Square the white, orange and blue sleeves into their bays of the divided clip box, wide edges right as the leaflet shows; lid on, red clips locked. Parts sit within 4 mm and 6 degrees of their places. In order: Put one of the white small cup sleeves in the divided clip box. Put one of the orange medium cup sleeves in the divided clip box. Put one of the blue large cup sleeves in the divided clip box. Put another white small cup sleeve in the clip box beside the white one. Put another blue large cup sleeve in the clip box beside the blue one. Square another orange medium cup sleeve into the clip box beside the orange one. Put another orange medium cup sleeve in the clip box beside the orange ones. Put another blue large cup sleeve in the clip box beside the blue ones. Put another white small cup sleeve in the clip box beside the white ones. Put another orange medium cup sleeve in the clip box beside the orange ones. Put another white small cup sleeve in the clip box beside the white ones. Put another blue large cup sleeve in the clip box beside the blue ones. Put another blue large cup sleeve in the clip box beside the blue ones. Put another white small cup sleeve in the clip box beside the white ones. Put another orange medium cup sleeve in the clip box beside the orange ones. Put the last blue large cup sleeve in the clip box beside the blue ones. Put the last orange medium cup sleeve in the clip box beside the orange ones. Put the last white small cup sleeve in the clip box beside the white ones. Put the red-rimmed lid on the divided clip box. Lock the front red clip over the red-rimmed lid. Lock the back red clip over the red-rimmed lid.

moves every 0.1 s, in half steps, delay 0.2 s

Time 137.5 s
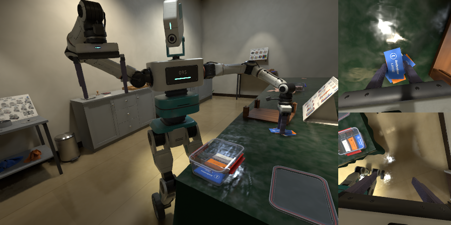C518 R441527396500600500407500463128e394482450 L666618476500600500542500591060e642522541

hold
L500502502500500500490
L500490502
L494476497500496502500
L468464467497476504500
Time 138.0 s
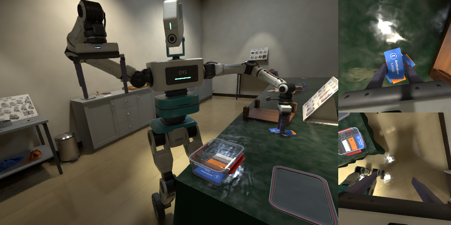C518 R441527396500600500407500463128e394482450 L666618476500600500543500590059e642522542

L435462433497454506500
L418464407497440506500
L412466394497432507500e508480424
L411470387498428510500e505472411
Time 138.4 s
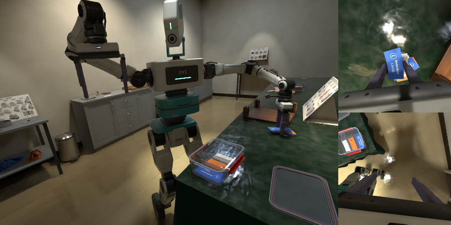C518 R441527396500600500407500463128e394482450 L659611469498600498525502597059e642521539

L412470386498428510500
L411472387498430512500
L409476389498430512500
L407478391498428512500e478482404
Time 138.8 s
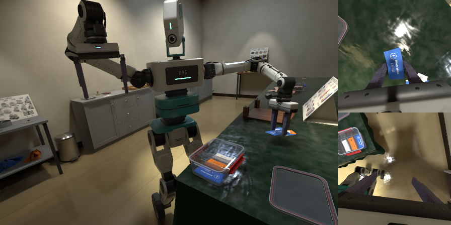C518 R441527396500600500407500463128e394482450 L640604444495600495473503596059e643516520

L402478392500428512500e470482403
L399478397499430514500e463484405
L394480403501430515500
L389482408501430515500
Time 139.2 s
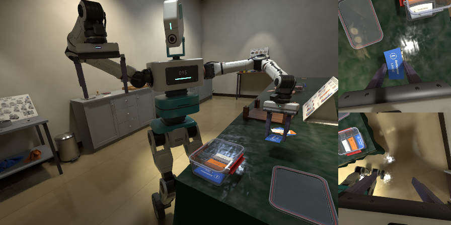C518 R441527396500600500407500463128e394482450 L619599420490599490427499568059e638513498

L382484414503430517500e444492418
L376486425503430517500e441490426
L372486437503430517500e439490434
L364492456504432519500e441490444
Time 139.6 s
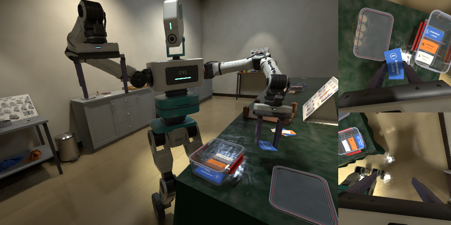C518 R441527396500600500407500463128e394482450 L591595397485598485402487515059e624510474

L359494473504432519500e440482452
L356498497506432520500e444480461
L363502515508434522500e449476470
L392504524506446520500e461478480
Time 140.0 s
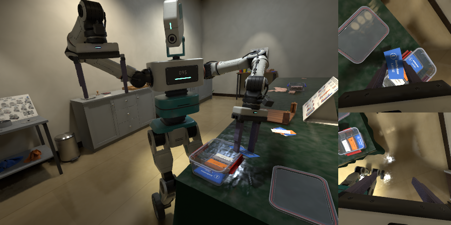C518 R441527396500600500407500463128e394482450 L564593389481596481408476470059e613508464

L426504527506462513500
L460502517502478509500
L487500506
hold
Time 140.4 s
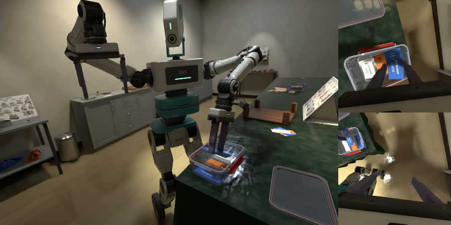C518 R441527396500600500407500463128e394482450 L539594394478595477432468434059e603502459

hold
hold
hold
hold
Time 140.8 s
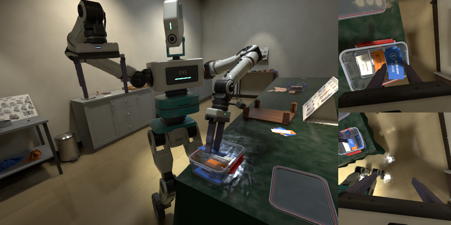C518 R441527396500600500407500463128e394482450 L538594394477594476434467433059e603502459

L492540490500500500507
L483574481
L483568483
L490540488
L497520495
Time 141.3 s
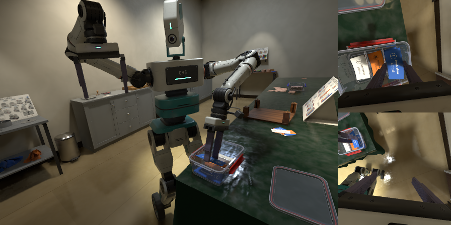C518 R441527395500600500407500463128e394482450 L536604392477595477434468433059e600508456

hold
L500500500
hold
hold
hold
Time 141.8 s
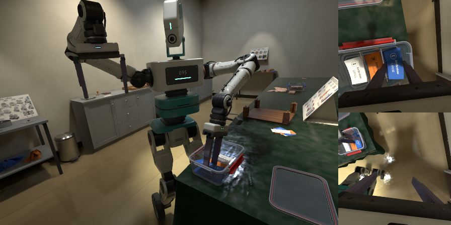C518 R441527396500600500407500463128e394482450 L535608391477594477434467433060e598512455

L500500500500500500510
L500500500500500500503
hold
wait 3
L505482505e505482505
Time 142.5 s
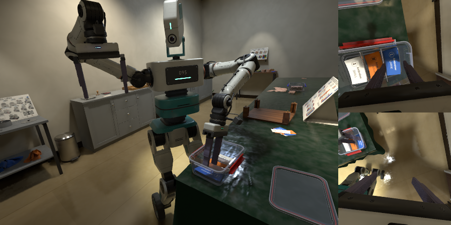C518 R441527396500600500407500463128e394482450 L535608391477594476434467433063e598512455

L510460510e512468510
L514440513e521460518
L523432521e530456526
L554450539503506496500
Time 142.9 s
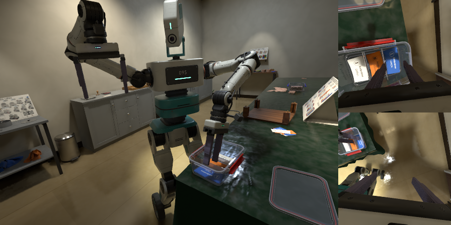C518 R441527396500600500407500463128e394482450 L537602392477594476434467433063e601506457

L585478557503512493500
L609498570504514491500e579484566
L622506578504516491500e583488579
L625508581506516491500e581500587
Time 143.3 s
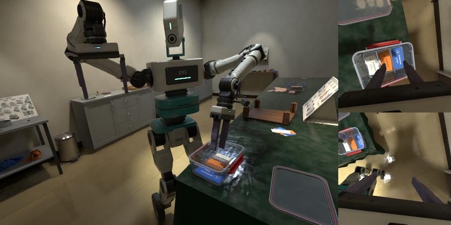C518 R441527396500600500407500463128e394482450 L551593402479595478429470436063e615500469

L627512581506516489500e572502591
L627514581506516489500
L625514581506516489500e562528601
L627516581506516489500e555538606
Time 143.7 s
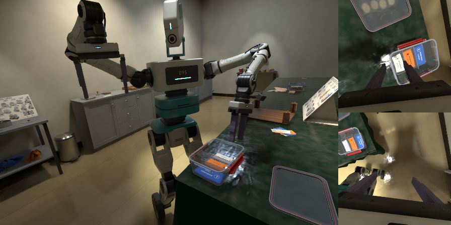C518 R441527396500600500407500463128e394482450 L575594417483597482421476444063e628500484

L627518581506518491500e543546606
L627520581508518491500e532542608
L627518581508516489500
L627516581506516489500
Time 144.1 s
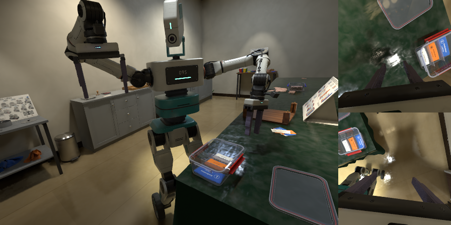C518 R441527396500600500407500463128e394482450 L602597434488598487413483454063e641507508

L627518581508516489500
L629518582508516491500
L629518582508518491500
L627516583508518491500
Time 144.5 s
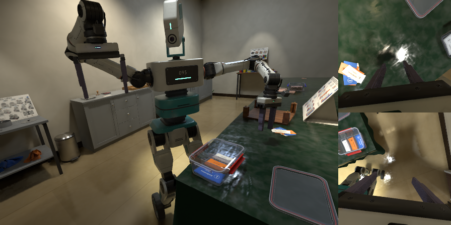C518 R441527396500600500407500463128e394482450 L629601452493599492407490464063e643515529

L624514578508516489500
L602510564508512491500
L573506546505508495500
L542504526503506496500
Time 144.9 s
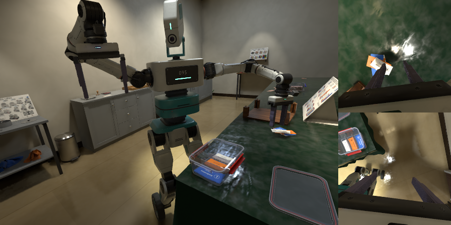C518 R441527396500600500407500463128e394482450 L656604469497600497403497476063e642520543

hold
L504500501
hold
hold
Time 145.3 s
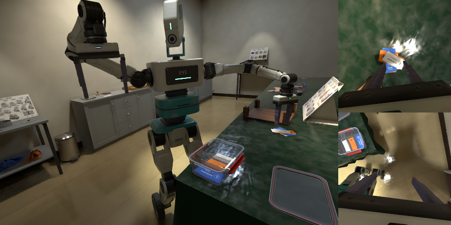C518 R441527396500600500407500463128e394482450 L666605476499600500402499481063e641521545

hold
hold
L500512500500474500496
L500524500500448500500
L500532500500430500500
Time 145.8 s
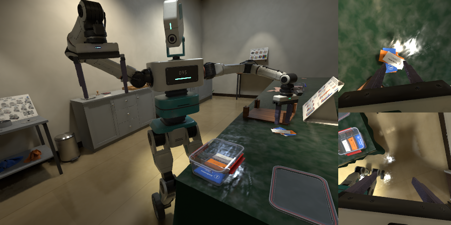C518 R441527396500600500407500463128e394482450 L666605476500600500402500478063e641521545

L500536498500420500500
L500534498500424500500
L500530500500432500500
L500522500500450500500
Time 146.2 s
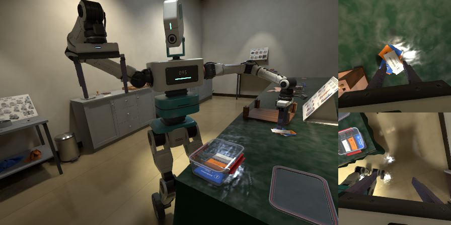C518 R441527396500600500407500463128e394482450 L666613476500600500433500426059e642521542

L502514500500468500500
L502514500500484500500
L500516500
hold
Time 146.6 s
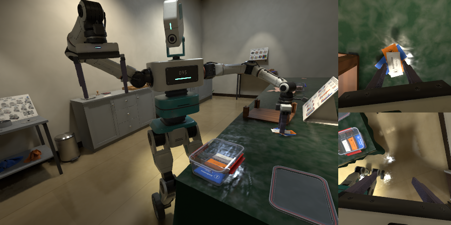C518 R441527396500600500407500463128e394482450 L667617476500600500455500411059e642522541

hold
hold
L500500500
L500496500500500500494
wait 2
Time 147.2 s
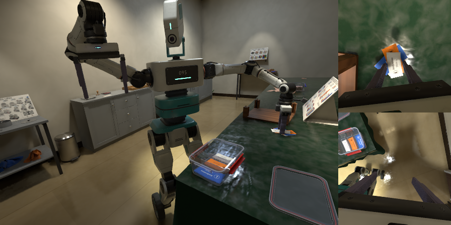C518 R441527396500600500407500463128e394482450 L667618476500600500455500410059e642522540

hold
hold
hold
hold
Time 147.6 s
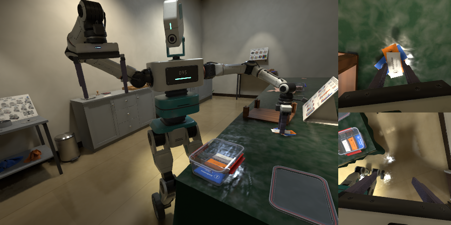C518 R441527396500600500407500463128e394482450 L667618476500600500456500410052e642522541

L500504500
L500508500
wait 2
L500506500500502500494
hold
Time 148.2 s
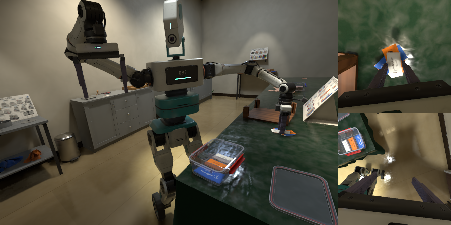C518 R441527396500600500407500463128e394482450 L667618476500600500456500410052e642522541

L500506500500500500500
L500508502
hold
L500508502500500500496
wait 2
L499494504500500502490
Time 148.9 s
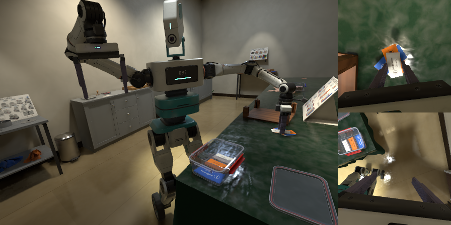C518 R441527396500600500407500463128e394482450 L667618475501600500455500411050e642522541

L494478499502506500500
L465460479504532499500
L434452461507564495500
L410454448509584494500
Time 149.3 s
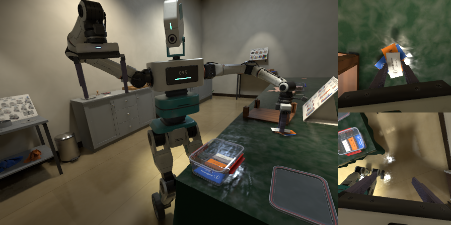C518 R442527396500600500407500463128e394482450 L663613474500600501446501416049e642522541

L397458440513592496500e507476440
L394464437515594499500e507470418
L392468437516596501500e502466405
L390474438518596503500
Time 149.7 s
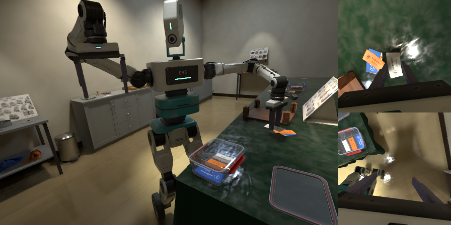C518 R441527396500600500407500463128e394482450 L642604461507599507405509469049e644517529

L390476436518594503500
L388480436520594504500
L388480434519594506500
L388482434521592508500e444482375
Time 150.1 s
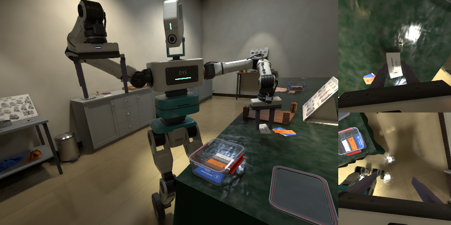C518 R441527396500600500407500463128e394482450 L618598447514598514410507542049e640511503

L388484436523592508500e431484379
L388486434524594511500e420494385
L388490434526592513500e409508391
L388492434528592513500e399512401
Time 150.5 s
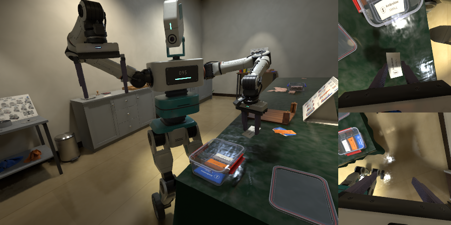C518 R441527396500600500407500463128e394482450 L596595435519596519452492587049e630509482

L388494436528592515500e389516412
L388498434528590515500e376524422
L392502437530588516500e370530437
L412504449524572515500e386526456
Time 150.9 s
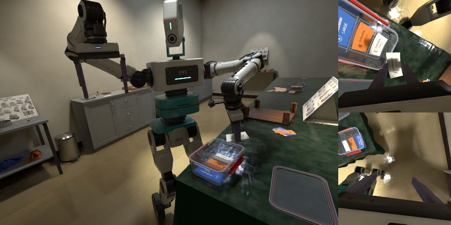C518 R441527396500600500407500463128e394482450 L568593418525593527528467590049e600513455

L438506464516550511500
L469506480507528505500
L492504490502510502500
hold
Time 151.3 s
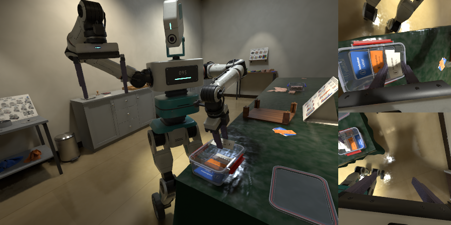C518 R441527396500600500407500463128e394482450 L554594410528591530562459567049e582517449

hold
hold
hold
L500500500
hold
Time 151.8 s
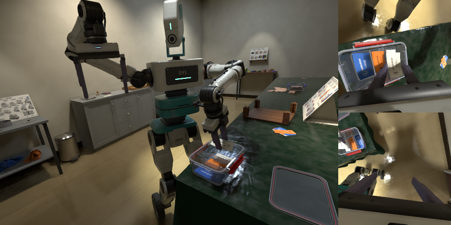C518 R441527396500600500407500463128e394482450 L554594410528591529564459565049e580518448

hold
L512536514500500500506
L522570525
L520566522
L512540514
L505518507
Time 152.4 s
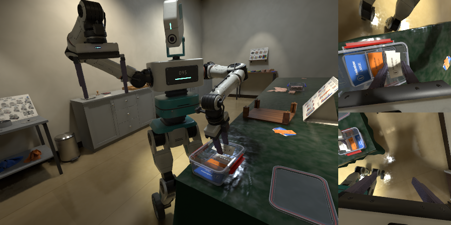C518 R442527396500600500407500463128e394482450 L557605413528591529564459565050e584523449

hold
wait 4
L500500500500500500510
L500500500500500500503
hold
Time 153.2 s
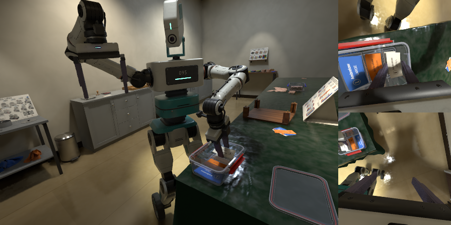C518 R441527396500600500407500463128e394482450 L558607414528591529564459565050e585524450

hold
hold
hold
hold
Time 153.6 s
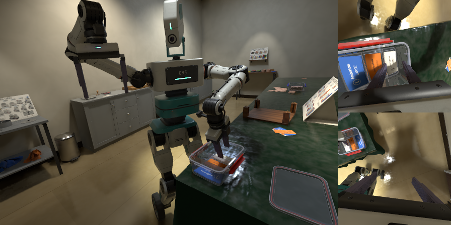C518 R441527396500600500407500463128e394482450 L558607414528591529564459565053e585524450

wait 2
L493484495
L488464488e485476495
L487452485
L487448485
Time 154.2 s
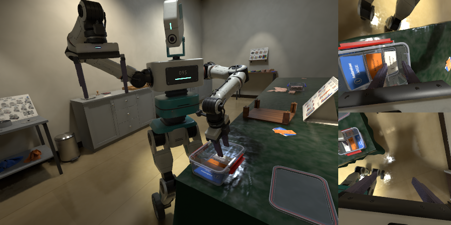C518 R441527396500600500407500463128e394482450 L556604413528591529564460565053e584522449

L490434490
L490428490497500504461
L456470453480500519500
L417520413463500536500e496506497
